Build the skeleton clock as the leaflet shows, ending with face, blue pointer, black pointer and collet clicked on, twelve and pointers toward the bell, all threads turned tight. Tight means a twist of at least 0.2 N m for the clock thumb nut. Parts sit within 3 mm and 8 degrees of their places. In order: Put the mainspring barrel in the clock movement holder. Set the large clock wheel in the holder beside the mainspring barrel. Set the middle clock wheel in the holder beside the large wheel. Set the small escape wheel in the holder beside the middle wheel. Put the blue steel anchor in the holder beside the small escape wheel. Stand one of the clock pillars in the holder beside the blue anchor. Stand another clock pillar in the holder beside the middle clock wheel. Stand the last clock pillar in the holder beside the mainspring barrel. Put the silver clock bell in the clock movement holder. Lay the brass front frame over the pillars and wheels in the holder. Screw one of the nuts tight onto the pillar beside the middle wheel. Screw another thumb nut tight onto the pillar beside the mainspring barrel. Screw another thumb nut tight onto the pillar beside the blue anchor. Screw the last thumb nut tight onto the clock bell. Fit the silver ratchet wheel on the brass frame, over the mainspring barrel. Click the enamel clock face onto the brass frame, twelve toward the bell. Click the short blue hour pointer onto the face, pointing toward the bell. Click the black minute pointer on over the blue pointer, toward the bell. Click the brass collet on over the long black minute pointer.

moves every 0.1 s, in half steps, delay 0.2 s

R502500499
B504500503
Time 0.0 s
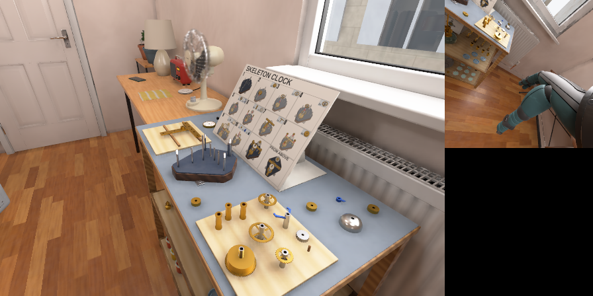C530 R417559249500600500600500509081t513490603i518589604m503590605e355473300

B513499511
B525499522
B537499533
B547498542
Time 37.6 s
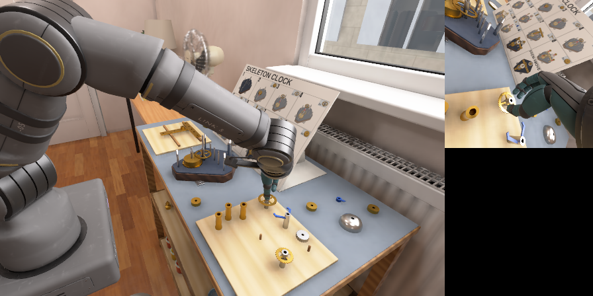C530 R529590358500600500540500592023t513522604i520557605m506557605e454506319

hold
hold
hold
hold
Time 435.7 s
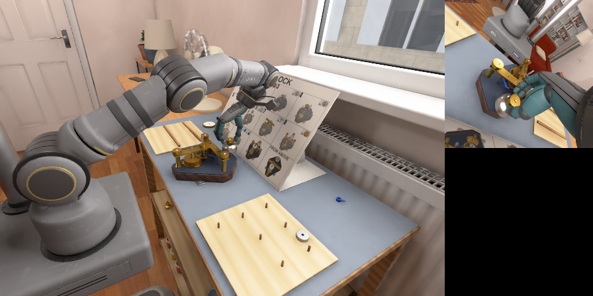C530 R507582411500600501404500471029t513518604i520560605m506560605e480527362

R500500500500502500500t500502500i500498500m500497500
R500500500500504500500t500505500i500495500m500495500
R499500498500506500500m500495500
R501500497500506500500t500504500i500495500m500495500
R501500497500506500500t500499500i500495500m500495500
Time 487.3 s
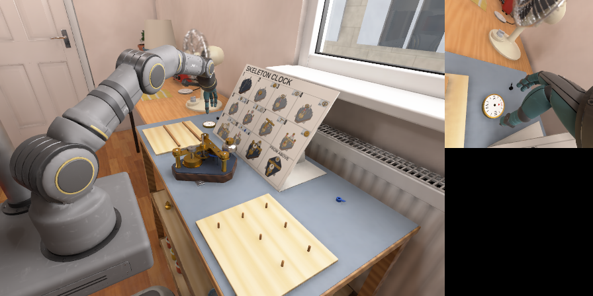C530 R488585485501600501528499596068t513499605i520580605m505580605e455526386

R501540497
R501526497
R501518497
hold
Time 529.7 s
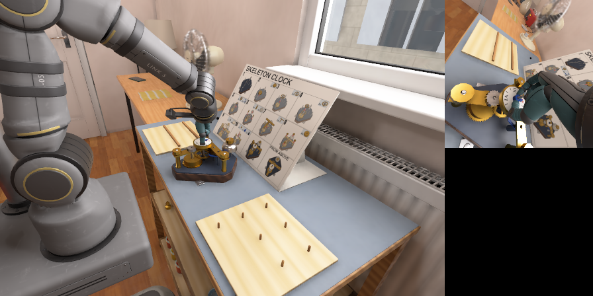C530 R487581404500600500506500600005t514525591i516548592m505536562e436492339

R502502499t501504499i501498498m500500497
hold
Rm500500498
Rt500502500m500500498
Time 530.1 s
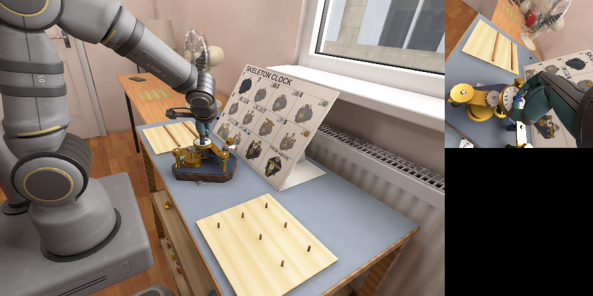C530 R487581404500600500506500600004t514525590i516547591m505536560e436492339

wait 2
Rt500501500i500499500
Rt500500499i500499500m500500501
Rt500499500i500501500
Rt500498500i500502500
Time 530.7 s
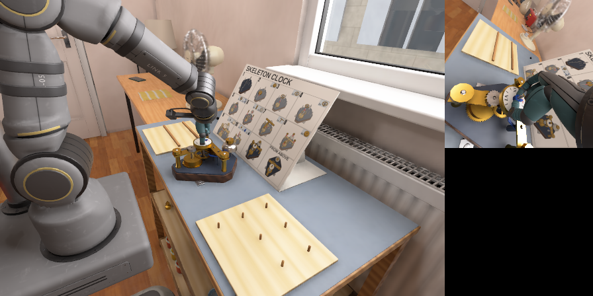C530 R487581404500600500506500600003t515526590i516547591m505536558e436492339

Rt500497500i500503500
Rt500497500i500503500
Rt500497500i500504500
Rt500499500
Rt500501500
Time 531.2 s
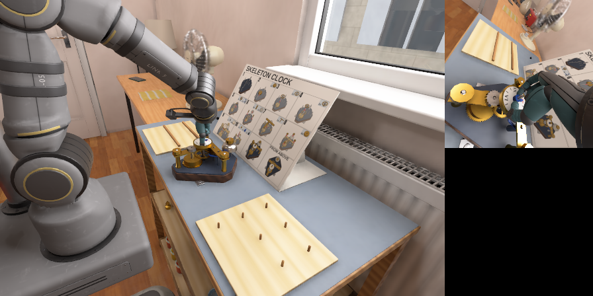C530 R487581404500600500506500600008t515523590i516550591m505536559e436492339

hold
R502498499
hold
R502494499i499501500
R502490499i499502500m500500502
R502486499m500500503
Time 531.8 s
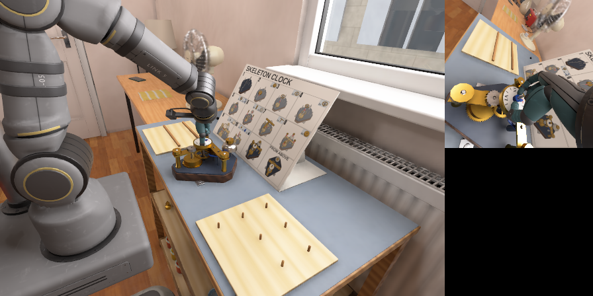C530 R487581404500600500506500600009t514523590i516553591m505536559e436492339

R502484499
R502488499m500500502
R502492499
hold
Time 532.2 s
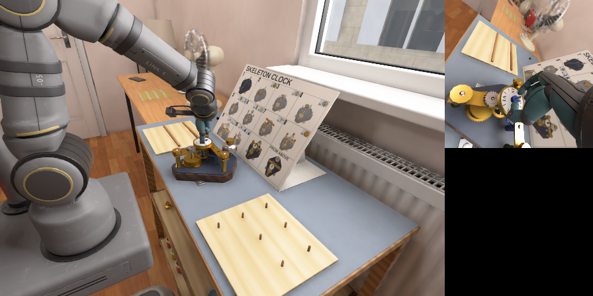C530 R487579404500600500506500600010t514523590i515555591m505536561e435492339

hold
hold
R500506500
R500512500
R500516500
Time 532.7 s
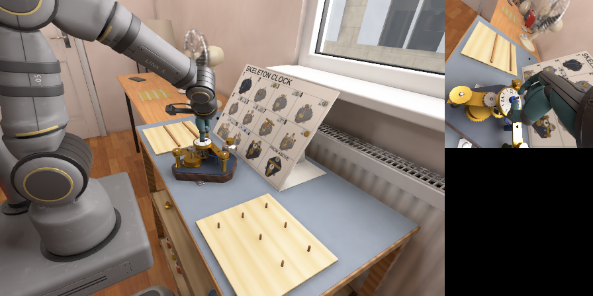C530 R487578404500600500506500600010t514523590i515555591m505536562e434492339

R500514500
R500510500
hold
hold
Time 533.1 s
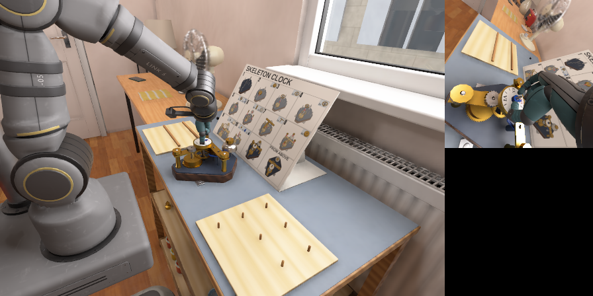C530 R487581404500600500506500600010t514523590i515555591m505536562e435492339

R503500501
hold
hold
Rt500505500i500495500
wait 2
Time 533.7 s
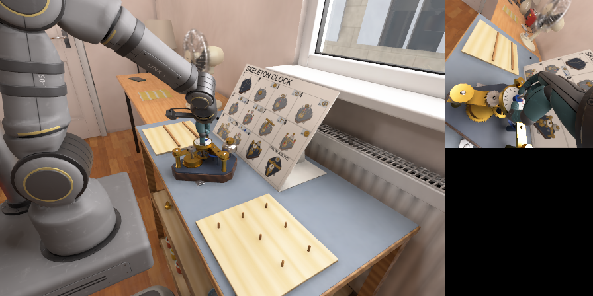C530 R487581404500600500506500600010t514523590i515555591m505536562e436492339

Rt500498500i500495500
Ri500495500
hold
Ri501495500
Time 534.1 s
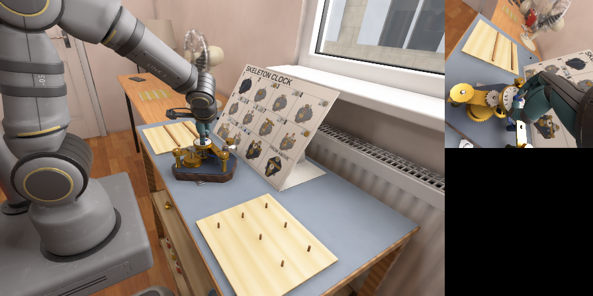C530 R487581404500600500506500600004t514526591i515550591m505536562e436492339

Rt500502499i500499499
Ri500499499m500500498
Rt500504499i500498498m500500497
Rt500502500
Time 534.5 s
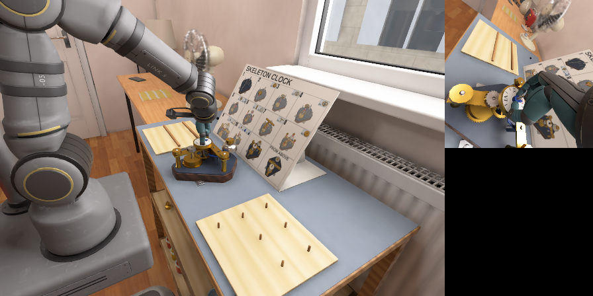C530 R487581404500600500506500600005t514524590i516546592m505536562e436492339

Rm500500498
Rm500500498
hold
hold
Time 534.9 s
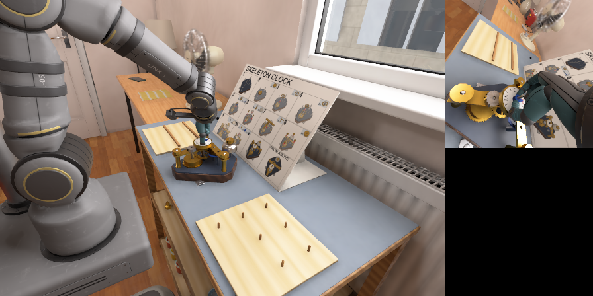C530 R487581404500600500506500600003t514525591i516547591m505536559e436492339

Ri500499500
Rt500500499i500499500m500500501
Rt500499500i500501500
Rt500498500i500502500
Rt500497500i500503499
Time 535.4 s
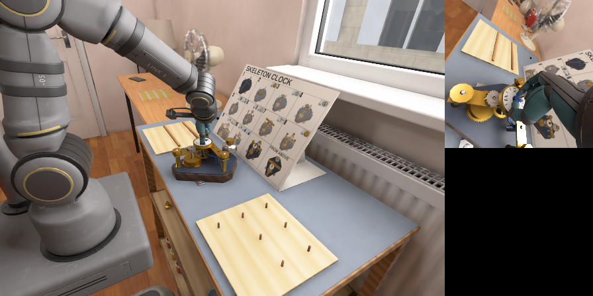C530 R487581404500600500506500600004t514526591i515547592m505536558e436492339

Rt500497500i500503500
Rt500497500i499506500
Rt500499500i499506500m500500502
Rt500502500m500500503
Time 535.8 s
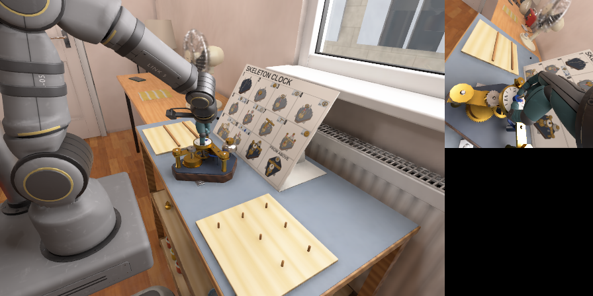C530 R487581404500600500506500600008t514522590i515550591m505536559e436492339

Rt500502500
hold
Rm500500501
R502498499
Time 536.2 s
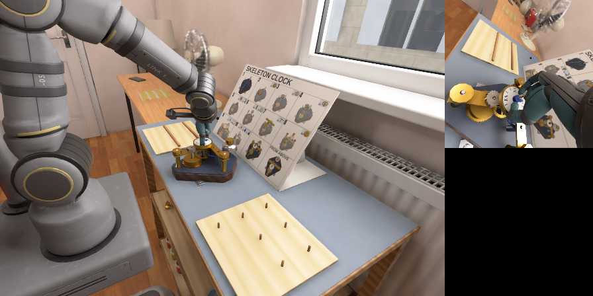C530 R487581404500600500506500600010t514523590i515555591m505536562e436492339

hold
R502494499
R502490499
R502486499
R502486499
R502488499
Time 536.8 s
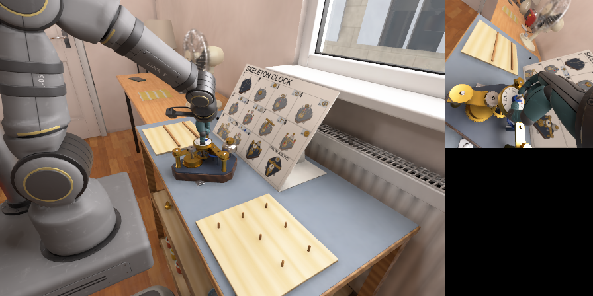C530 R487580404500600500506500600010t514523590i515556591m505536562e435492339

hold
hold
hold
hold
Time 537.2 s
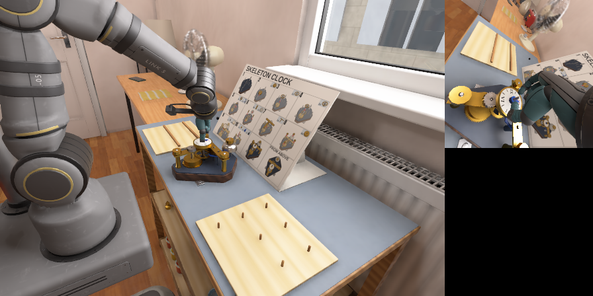C530 R487578404500600500506500600010t514523590i515556591m505536562e434492339

R502504499
R500510500
R500514500
R500516500
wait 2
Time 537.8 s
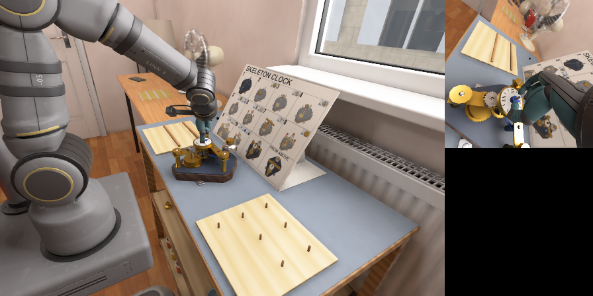C530 R487580404500600500506500600010t514523590i515556591m505536562e435492339

hold
hold
Rt500505500i500495500
hold
hold
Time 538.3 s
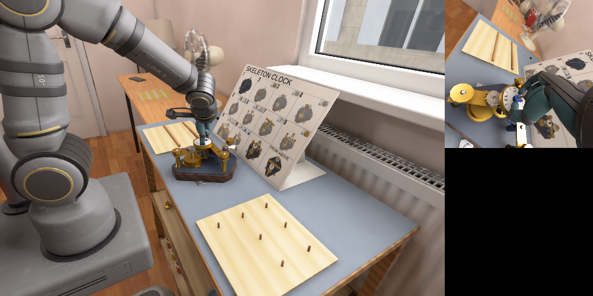C530 R487581404500600500506500600010t514523590i514555591m505536562e436492339

Rt500498500i500495500
hold
Ri500495500
Ri500495500
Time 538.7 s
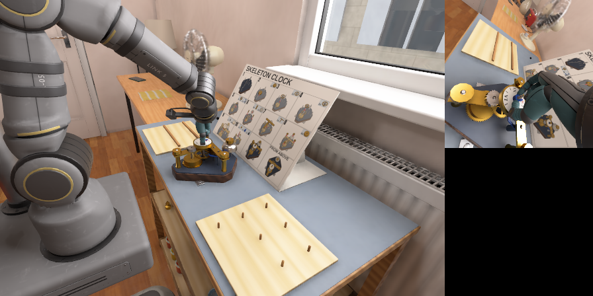C530 R487581404500600500506500600005t514526591i515550592m506536562e436492339

Ri501495500
Rt500502499i500499499
Ri500499498m500500498
Rm500500497
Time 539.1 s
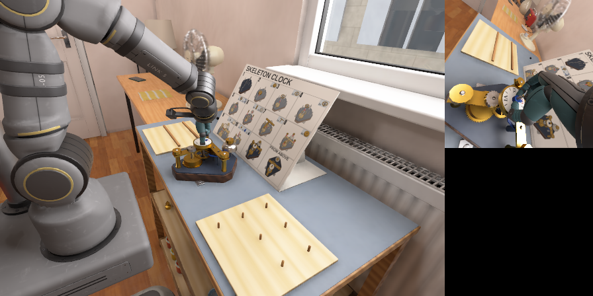C530 R487581404500600500506500600005t514524591i516546592m506536562e436492339

Rt501503500i501497499
Rm500500498
Rm500500498
Rt500502499
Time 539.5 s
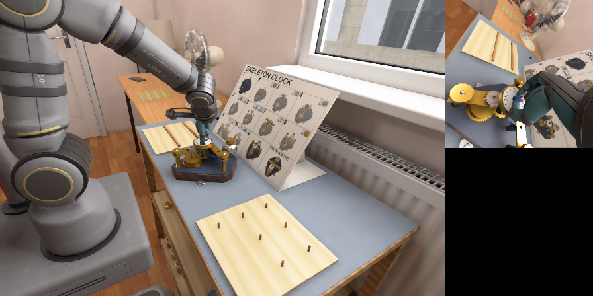C530 R487581404500600500506500600004t514525590i516547592m506536559e436492339

hold
Ri500498499
Rt500501500i500499500
Rt500499500i500501500
Rt500498500i500501500
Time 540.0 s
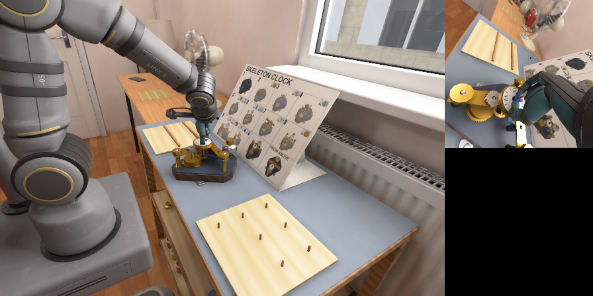C530 R487581404500600500506500600003t514526591i516547592m506536558e436492339

Rt500497500i500502500
Rt500497500i500503500
Rt500496500i500507500m500500501
Rt500499500i499509499m500500503
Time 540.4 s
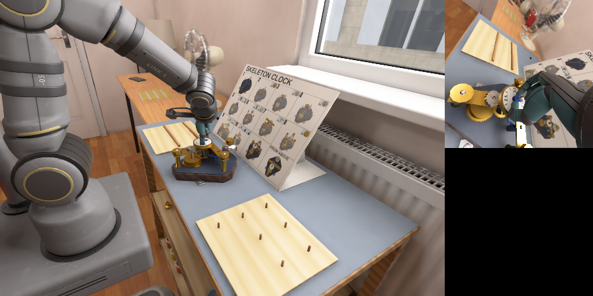C530 R487581404500600500506500600006t514524591i516548592m506536558e436492339

Rt500501500m500500504
Ri499503500
Rt500502500i499499500
hold
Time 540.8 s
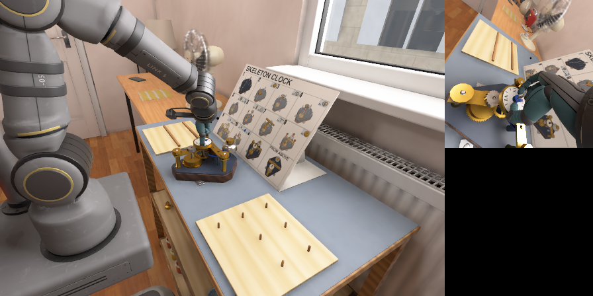C530 R487581404500600500506500600012t514521591i515556591m506536560e436492339

Rm500500501
hold
R502498499
R502492499
R502488499
R502486499
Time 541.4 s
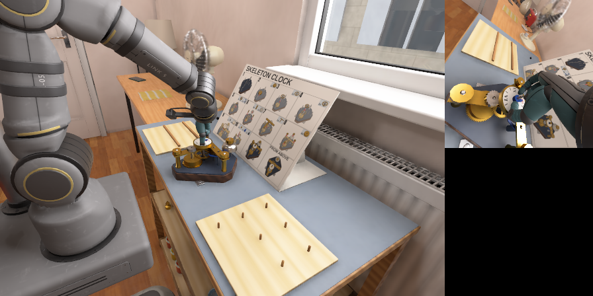C530 R487581404500600500506500600010t514523591i514555591m506536562e436492339

R502486499
R502490499
hold
hold
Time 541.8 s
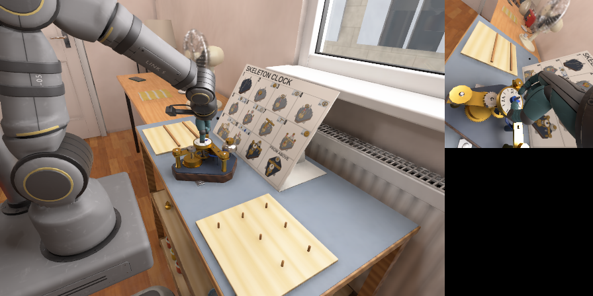C530 R487579404500600500506500600010t514523591i514555591m506536562e435492339

hold
Rt500502500i500497500
Rt500504499i500495500
hold
Rt500503500i500495500
Rt500502500i500495500
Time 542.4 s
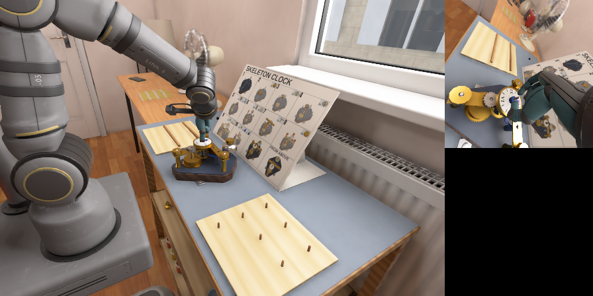C530 R487578404500600500506500600007t514525591i515553592m506536562e434492339

Ri501495500
Rt500502500i501495500
Rt500503500i501495500
Rt500504500
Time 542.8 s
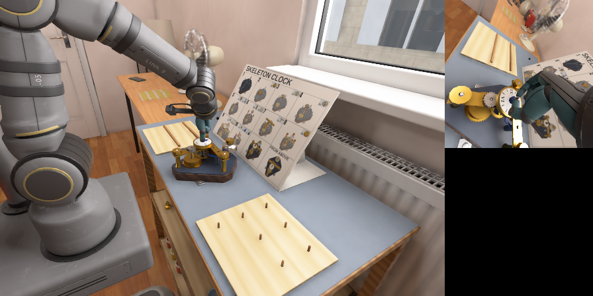C530 R487578404500600500506500600001t515528590i515547592m506536562e434492339

Rt500502500i499500500
Rt500501499i500498498m500500499
Rm500500498
Rt501502498i501496498m500500497
R502502499
R502504499m500500497
R502508499i500498499
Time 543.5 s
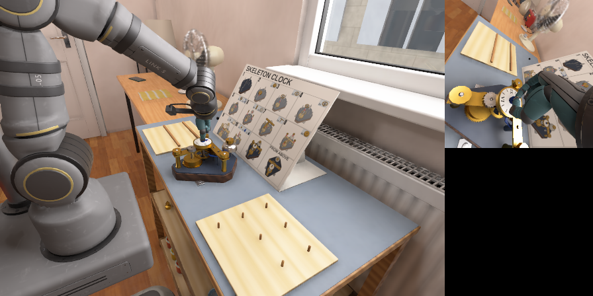C530 R487579404500600500506500600000t515530590i516544591m506536560e434492339

R501514497t500502500
R499518498
R499522498
R499526498
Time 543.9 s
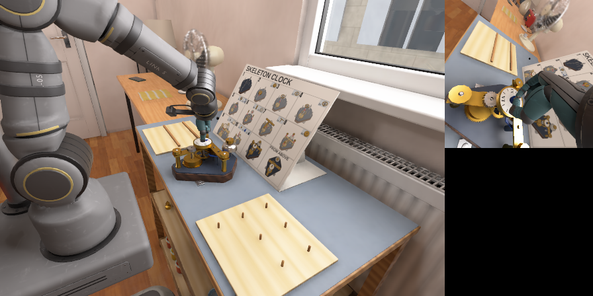C530 R487579404500600500506500600000t515530590i516543590m506536558e435492339

R499528498
R499530498
R499530498
hold
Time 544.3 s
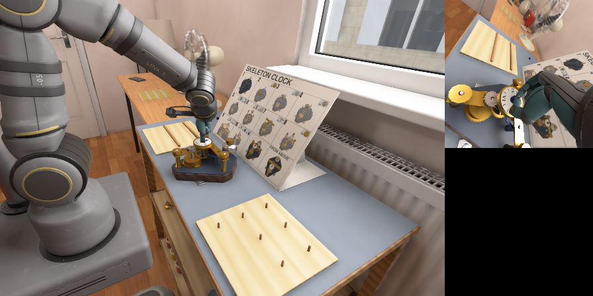C530 R487580404500600501507499600000t515530588i516544589m506536558e436492339

R499528498
R499518498
R499508498
R499498498
R499492498
R501492497
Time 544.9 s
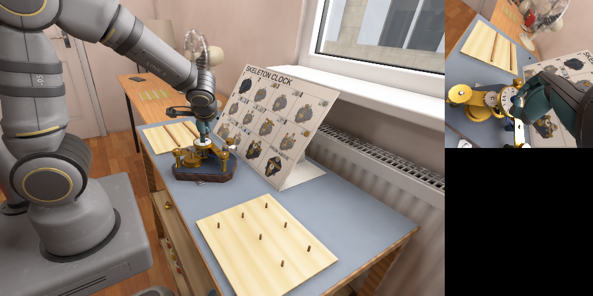C530 R487580404500600500507500600000t515530588i516544589m506536558e436492339

hold
hold
hold
hold
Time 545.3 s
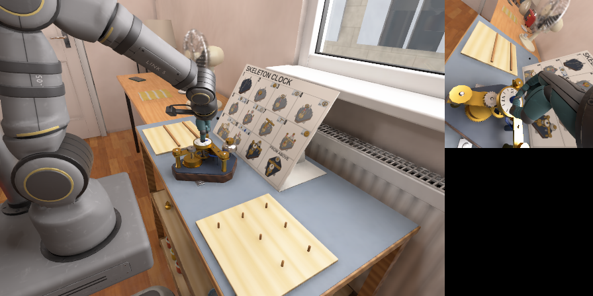C530 R487579404500600500506500600000t514530590i516544592m506536558e435492339

R500498500t500501500i500499500
Rt500499500i500501500
Rt500498500
Rt500498500i500502500
Rt500497500i499503500
Rt500494500i499507500m500500501
Ri499509500m500500502
Rt500497500m500499503
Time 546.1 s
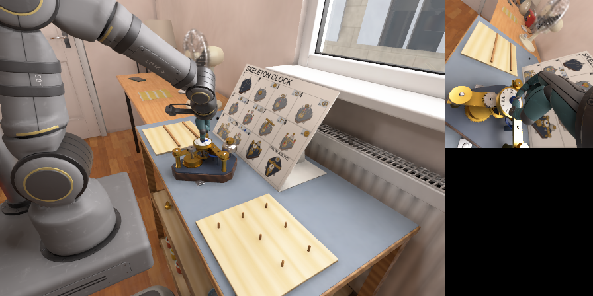C530 R487579404500600500506500600002t514527591i515547592m506536558e434492339

Rm500500503
hold
Rm499501502
hold
hold
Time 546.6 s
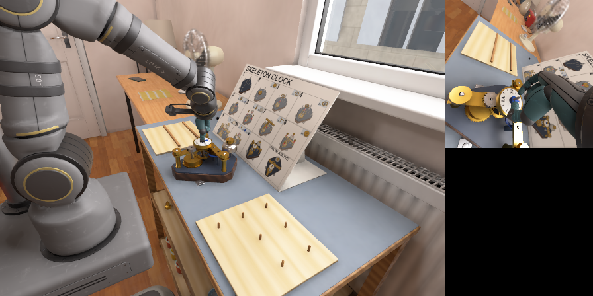C530 R487579404500600500506500600010t514523591i515555592m506536561e434492339

hold
R502504499
R502508499
R502510499
R502510499
R502508499
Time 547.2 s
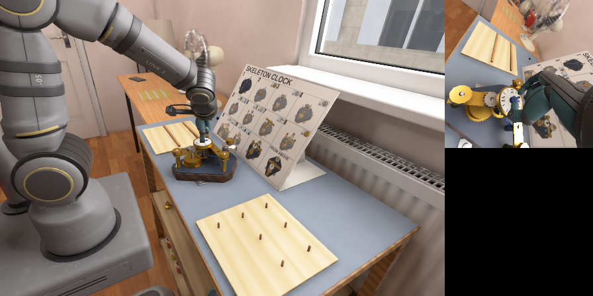C530 R487579404500600500506500600010t514523591i515555592m505537562e435492339

hold
hold
R500502500
hold
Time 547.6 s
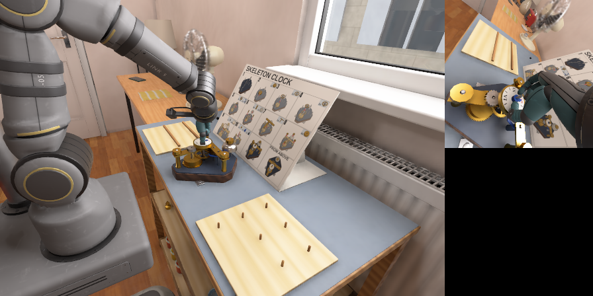C530 R487581404500600500506500600010t514523591i515555592m505537562e436492339

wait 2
Rt500503500i500497500
Rt500505500i500494500
hold
Ri501494500
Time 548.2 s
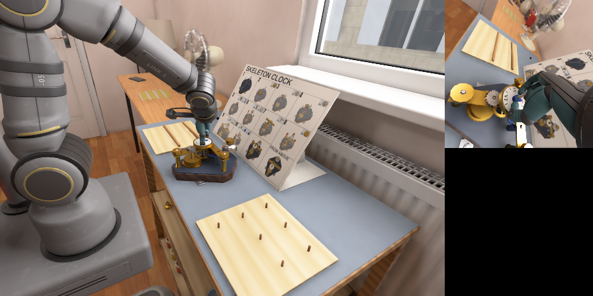C530 R487581404500600500506500600010t514524591i515555592m505537562e436492339

Rt500497499i501494499
Rt500497499i501494499
Rt500499499i500499499
Rt501502499i501497498m500500499
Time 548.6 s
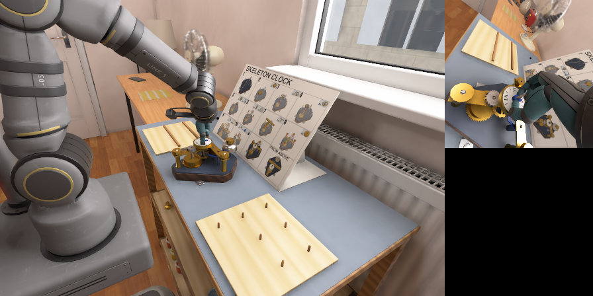C530 R487581404500600500506500600004t514526591i515549592m505537562e436492339

Rt501503499m501500497
Rt501503499
R502498499i500497498m500500497
Rt500503500i500496499m500500497
hold
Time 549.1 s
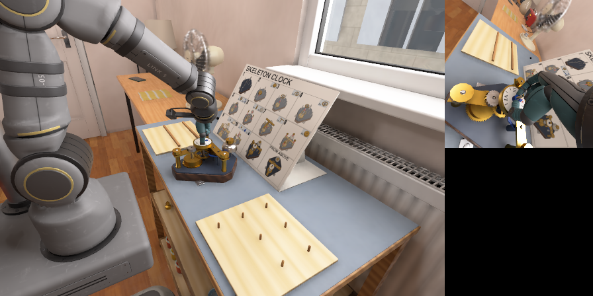C530 R487581404500600500506500600003t515526590i516547592m505537560e436492339

Rt500502500i500497499m500500498
hold
Rt500502499
R502496499
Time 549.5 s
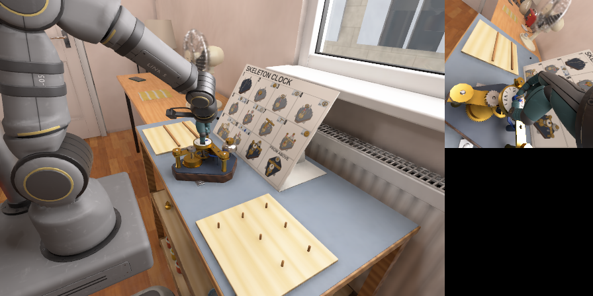C530 R487581404500600500506500600003t514526591i515547592m505537557e436492339

R502494499
R502494499
R502494499
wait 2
Rm500500501
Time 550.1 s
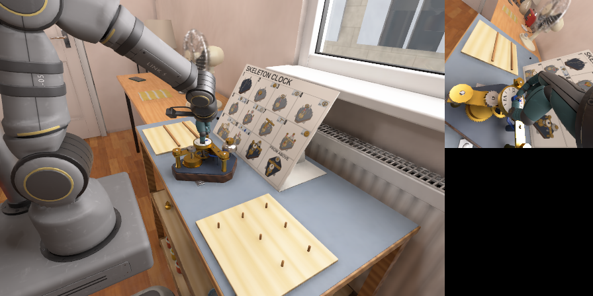C530 R487580404500600500506500600003t514526590i515547592m505537556e435492339

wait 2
R501488497t500501500i500499499
R501476497t500499500i500499500m500500499
R502462499i500501500
R502456499t500495500i499507500m500500501
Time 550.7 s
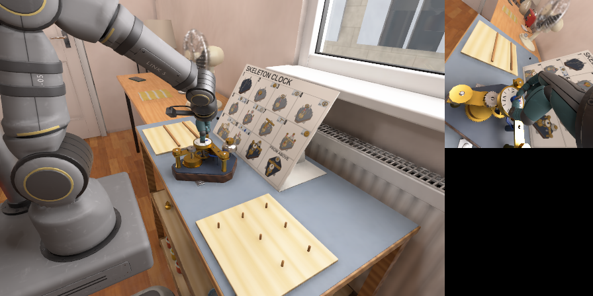C530 R487580404500600500506500600002t514527590i515547592m505537557e435492339

R502458499i499509500m500499503
R502466499t500498501
R500478500m500500504
R500490500500500500500
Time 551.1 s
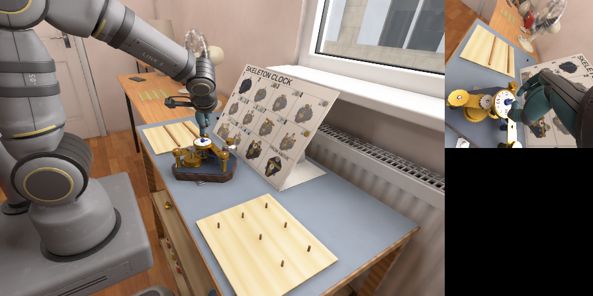C530 R487573404500600500506500600008t514524590i515552592m505536558e432491338

hold
hold
Rm500500501
B500505500
B500513500
